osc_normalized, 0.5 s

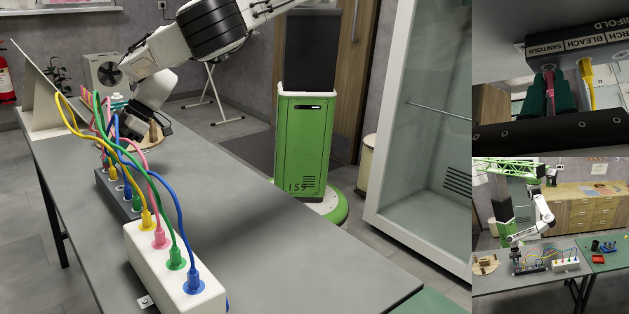R 436 -528 896, 40 -52 -76, 80 60 0, 15. Base. Camera 1255 -166 1300, -90 -6 -43, -6 100 0

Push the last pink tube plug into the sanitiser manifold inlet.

[0.004, -0.004, -0.127, 0.030, 0.023, 0.004, 0.99, 0.000, 0.000, 0.000]
